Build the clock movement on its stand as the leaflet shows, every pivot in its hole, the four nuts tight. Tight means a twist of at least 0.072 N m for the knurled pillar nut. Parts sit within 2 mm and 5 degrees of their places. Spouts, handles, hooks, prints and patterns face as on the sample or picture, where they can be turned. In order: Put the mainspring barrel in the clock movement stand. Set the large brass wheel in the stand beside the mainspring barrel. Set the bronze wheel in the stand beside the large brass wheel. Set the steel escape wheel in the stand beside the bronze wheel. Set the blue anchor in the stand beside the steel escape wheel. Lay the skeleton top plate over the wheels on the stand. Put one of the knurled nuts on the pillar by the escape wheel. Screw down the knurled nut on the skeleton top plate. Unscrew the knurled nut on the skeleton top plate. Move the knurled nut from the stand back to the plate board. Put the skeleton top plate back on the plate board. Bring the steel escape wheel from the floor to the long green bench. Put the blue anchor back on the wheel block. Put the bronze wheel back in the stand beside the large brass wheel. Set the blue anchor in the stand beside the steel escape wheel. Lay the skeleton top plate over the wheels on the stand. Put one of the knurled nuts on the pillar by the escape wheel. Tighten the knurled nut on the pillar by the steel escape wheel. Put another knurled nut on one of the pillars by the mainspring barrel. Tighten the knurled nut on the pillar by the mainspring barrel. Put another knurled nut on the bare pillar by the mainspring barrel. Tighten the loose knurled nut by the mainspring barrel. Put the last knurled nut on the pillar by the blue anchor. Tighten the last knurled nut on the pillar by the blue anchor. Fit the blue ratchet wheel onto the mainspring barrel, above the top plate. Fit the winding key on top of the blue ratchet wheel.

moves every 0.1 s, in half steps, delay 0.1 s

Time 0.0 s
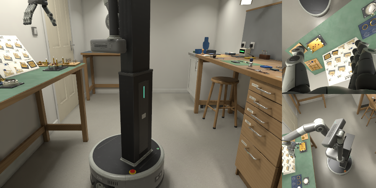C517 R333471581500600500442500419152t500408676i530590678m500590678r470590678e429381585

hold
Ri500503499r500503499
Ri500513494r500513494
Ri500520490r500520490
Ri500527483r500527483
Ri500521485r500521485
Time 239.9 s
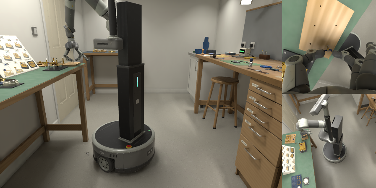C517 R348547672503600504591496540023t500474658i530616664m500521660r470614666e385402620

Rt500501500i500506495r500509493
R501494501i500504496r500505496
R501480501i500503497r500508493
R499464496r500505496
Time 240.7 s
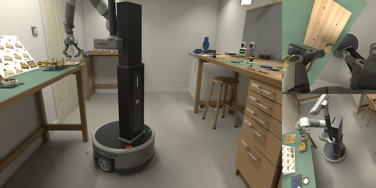C517 R347537669504600505586494551024t500475657i530624657m500522660r470624658e393397618

R482478467502420487500
R479480461503420486500
R479482459506420486500
R478482454509420489500
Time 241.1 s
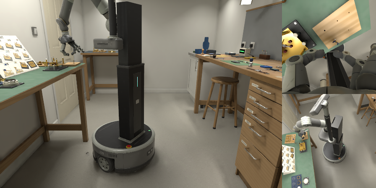C517 R343532662510599511539486591024t500475657i530624657m500522660r470624657e397394617

R478484452509420492500
R480486453510420493500
R478488452513422493500
R478490452513422496500
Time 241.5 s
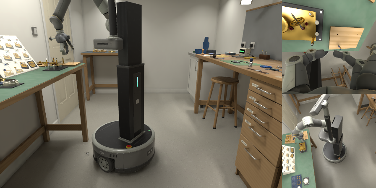C517 R338529652505597524478478595024t500475657i530624657m500522660r470624657e402393613

R480492450513420499500
R481494454514420500500
R482496456513420502500
R484500457513420504500
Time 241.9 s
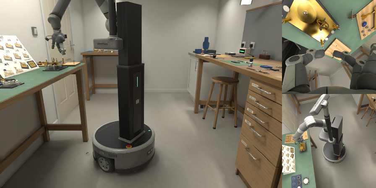C517 R333527641488594533427470561024t500475657i530624657m500522660r470624657e409390611

R486502463511420506500
R488504470511420509500
R489508474510420510500
R492512477507426510500
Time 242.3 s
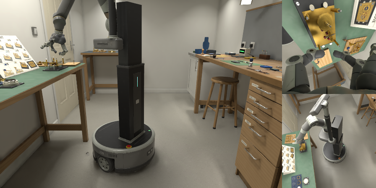C517 R329528633465590526407463503024t500475657i530624657m500522660r470624657e414388611

R493518484504440510500
R496524490501460507500
R497526497500482503500
R499520501
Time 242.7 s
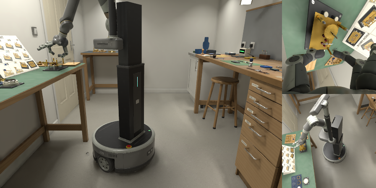C517 R327532629452587512416458466024t500475657i530624657m500522660r470624657e412390608

hold
hold
hold
R500500500
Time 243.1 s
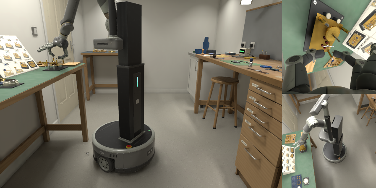C517 R327534629452587512416458466024t500475657i530624657m500522660r470624657e412390608

R497502500t500501500i500499501m500498499r500499501
R493506504501500496500i500497503r500496503
R489512505i500500501r500500501
R489518505i500497503m500499500r500498502
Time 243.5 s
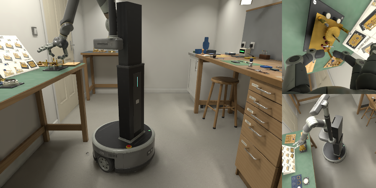C517 R326535630453588512415460466021t500476657i530623658m500521659r470622659e409391609

R490522501i500495504m500499500r500497503
R489520503t500501500r500495505
R490518504i500503498m500499500r500502498
R493514504i500506495m500500501r500505496
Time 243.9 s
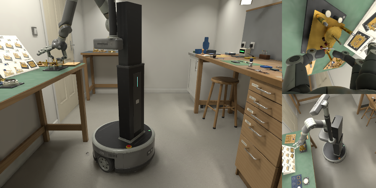C517 R323540631454588513415460466020t500476658i530619662m500520659r470620661e404395606

R496510501
hold
hold
hold
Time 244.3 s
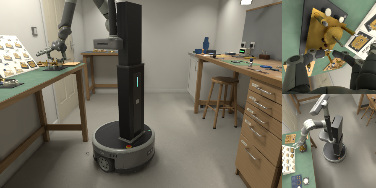C517 R322541631454588512415460466020t500477658i530624657m500520660r470625657e403396606

hold
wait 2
R499502501
hold
R500500500
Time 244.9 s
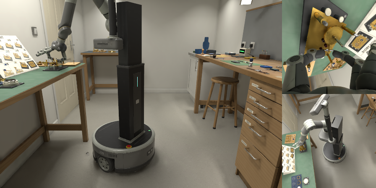C517 R322542631454588512415460466020t500477658i530625657m500520660r470625657e403396606

hold
hold
Rt500504500m500495500
Rt500505500
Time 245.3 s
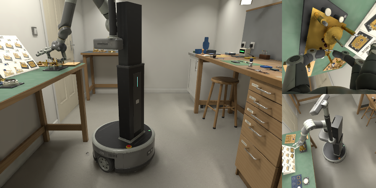C517 R322542631454588512415460466018t500477658i530625657m500519660r470625657e403396606

Rm500495499
Rt500504500m500495499
Rt500503500m500495500
Rt500503500m500495500
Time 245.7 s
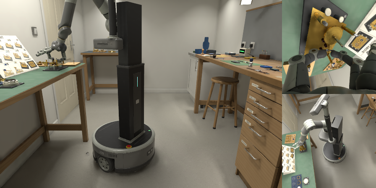C517 R322542631454588512415460466007t500482658i530625657m500513660r470625657e403396606

Rt500504500m500495500
Rt500504500m500495500
Rt500504500
Rt500505500m500501500
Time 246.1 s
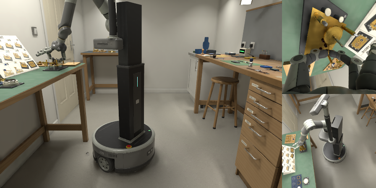C517 R322542631454588512415460466000t500486658i530625657m500509660r470625657e403396606

Rt500501499i500499501m500498498r500499501
Rt500501498i500494505m500494497r500495504
Ri500493506m500493497r500493506
R500494500t500502498i500492506r500493506
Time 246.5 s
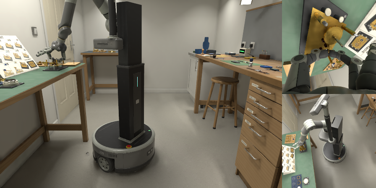C517 R322542631454588512415460466000t500486658i530620661m500508660r470621660e403396606

R501488501i500492506r500492506
R501480501i500492506r500492506
R500474500i500492505r500492506
R500466500i500492505r500492505
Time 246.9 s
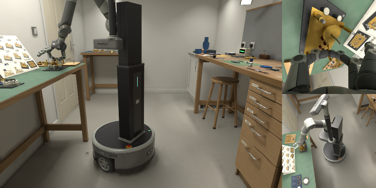C517 R322538631454588512415460466000t500486657i530610668m500507660r470612668e405393609

R500460500i500493504r500496503
R500462500i500493504r500498501
R500464500i500494503r500498501
R499470501r500500499
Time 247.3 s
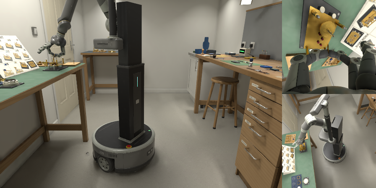C517 R322529631453588512415460466000t500486657i530602673m500507660r470606671e411387616

R499478501r500498501
R500488500r500497502
Rr500495503
Rr500497501
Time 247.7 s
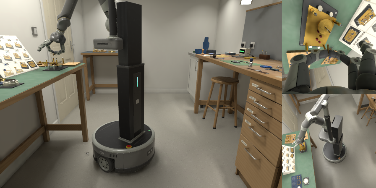C517 R322526631454588512415460466000t500486657i530600674m500507660r470603673e412385619

hold
R500496500t500502499r500498500
R500486497
R500476492500504500500
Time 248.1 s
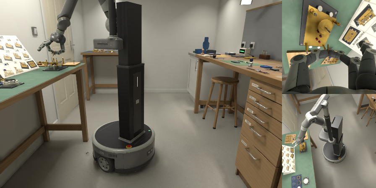C517 R322525631453588512415460466000t500486657i530600674m500507660r470600673e413385620

R503476469497516500500
R505484442493528501500
R507500418493538504500
R507512404491548506500e514530417
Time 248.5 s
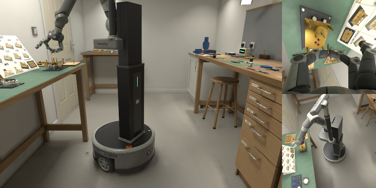C517 R323522620455588518411458485000t500486657i530600674m500507660r470600673e418386613

R507520390490554507500
R508526384490556510500
R510532381491556511500e501556415
R510538381491556511500e481554437
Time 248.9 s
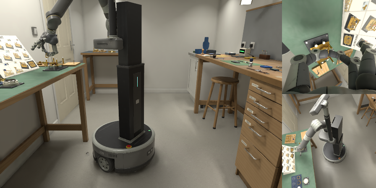C517 R325527594459586530416452526000t500486657i530600674m500507660r470600673e420396593

R508542387493556513500e467560446
R506544388493556513500e463570444
R507548393494554514500e471582436
R507552398496550513500
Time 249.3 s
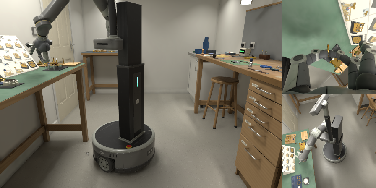C517 R327537570466584542441446560000t500486657i530600674m500507660r470600673e413412579

R507554418498540510500
R505550442498530507500
R502540470499516504500
R499528490
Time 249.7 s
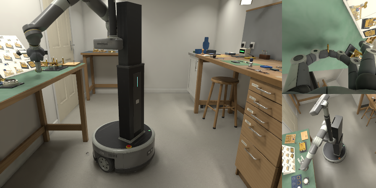C517 R329548556473583549460444572000t500486657i530600674m500507660r470600673e410430569

R499514499
R500504503
hold
hold
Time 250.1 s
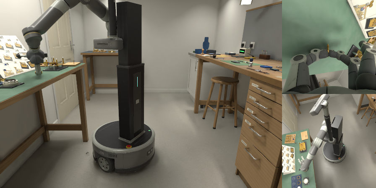C517 R328550556473583549460444573000t500486657i530600674m500507660r470600673e410431568

R500502500
R500506500
R500506500500502500500
R500504500
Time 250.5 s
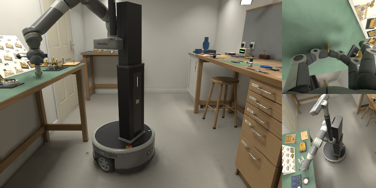C517 R328551556473583549461444573000t500486657i530600674m500507660r470600673e409432568

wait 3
Rt500501500m500498499
Rt500500499m500499500
Rt500498500m500501500
Rt500497500m500503500
Rt500496500m500504500
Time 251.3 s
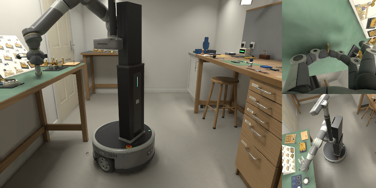C517 R328551556473583549461444573000t500485658i530600674m500508660r470600673e409432568

Rt500492500i500507496m500510500r500507496
Rt500491500i500514491m500512500r500516491
Rt500494500i500516490m500510500r500518489
Ri500513491r500515490
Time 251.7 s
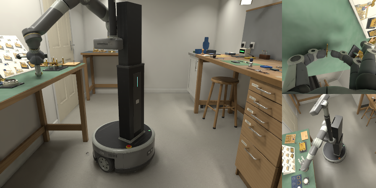C517 R328551556473583549461444573018t500477658i530609668m500519660r470611667e409432568

Ri500510493r500510492
Ri500508494r500506495
hold
R501498499i500502498
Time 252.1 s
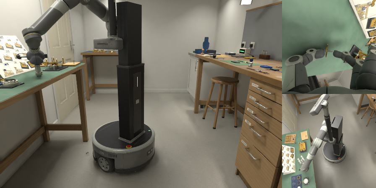C517 R328551556473583549461444573024t500475657i530623658m500522660r470623658e409432568

R503492497r500501499
R504486493i500501499
R507480490
R509476486
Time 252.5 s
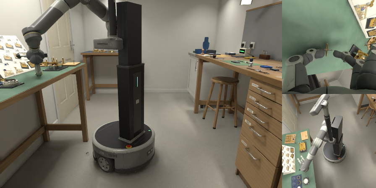C517 R329549555473583549461444573024t500475658i530625657m500522660r470624657e410431568

R510472485
R509474486e500484508
R506480489e491486511
R503488494e493492507
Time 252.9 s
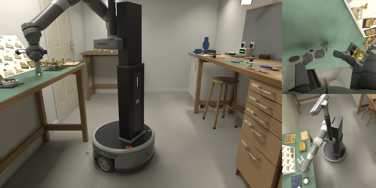C517 R331543552473583549461444573024t500475658i530625657m500522660r470624657e411427570

hold
R501498499
hold
hold
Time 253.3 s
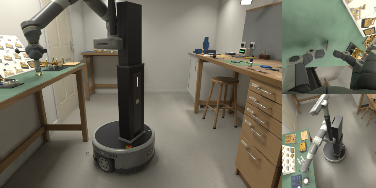C517 R331542551473583549461444573024t500475658i530625657m500522660r470624657e410427570

hold
hold
hold
hold
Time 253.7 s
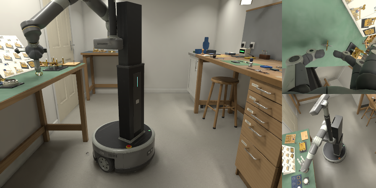C517 R331542551473583549461444573024t500475658i530625657m500522660r470624657e410427570

hold
hold
R500490503t500495500m500505500
R499482504499496501500t500490501m500510500
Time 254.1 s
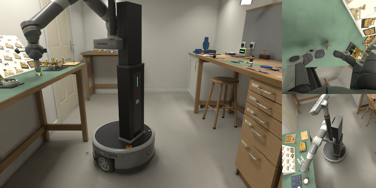C517 R331542551473583549461444573024t500475658i530625657m500523660r470624657e410427570

R498486507491478506500e515452524
R501494510484460510500t500494500m500505500e529428536
R501498513480450511500e535424539
R501500513479450512500e532434539
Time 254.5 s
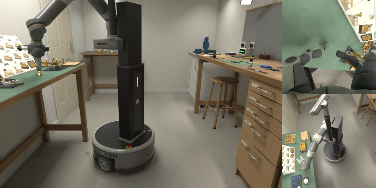C517 R330540552460585535448447568042t500466658i530625657m500532660r470624657e416414577

R498502513479452510500e528446534
R498504513480454505500
R497502514479456504500
R497504514480456503500
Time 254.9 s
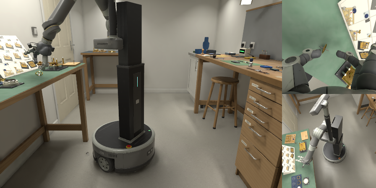C517 R330541554448585505429453553043t500466658i530625657m500532660r470624657e420404583

R497506514480456500500
R496506515479454498500e478494518
R493504515477452497500
R487504518477452497500
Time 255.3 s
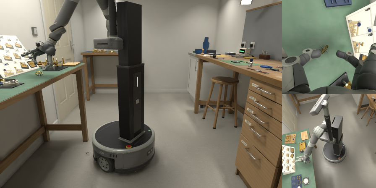C517 R329542557452584474414460532043t500465658i530625657m500532660r470624657e416403587

R488506517477448494500e410506548
R487508515478446491500e403518549
R487510515476442487500e394534552
R484512515476438484500e389550552
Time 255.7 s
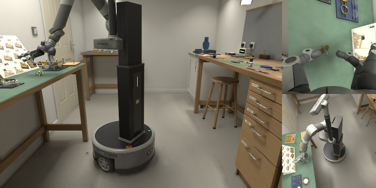C517 R328543559473579445405468501043t500465658i530625657m500532660r470624657e397406597

R484512515478434483500e389566549
R486514514478432480500e392582546
R487516513482438478500e406588541
R487518510488452484500
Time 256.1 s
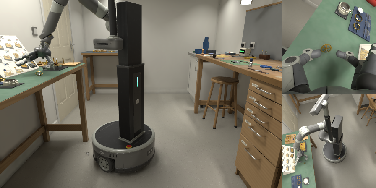C517 R326546561515570430412478459043t500465658i530625657m500532660r470624657e375422606

R490514507493470490500
R497506503496488496500
hold
R500500500
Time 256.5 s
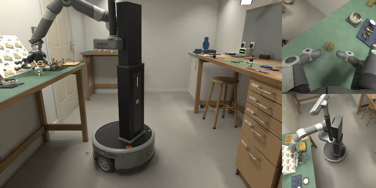C517 R325548562533565432420481443043t500465658i530625657m500532660r470624657e369430609

R500500500500500500500
hold
hold
hold
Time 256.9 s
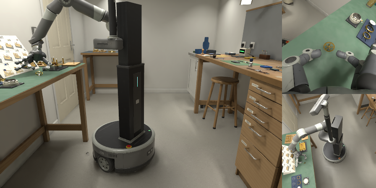C517 R325548562533565431420481443043t500465658i530625657m500532660r470624657e369430609

R502510490496502499500
R505520482494506497500
R507522479
R509518480
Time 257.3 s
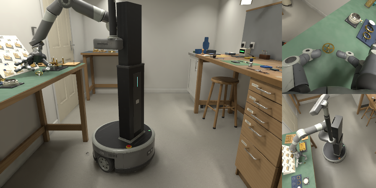C517 R326551559532563429418481446043t500465658i530625657m500532660r470624657e368432609

R509514483
R507512487
R504508493
R503502497
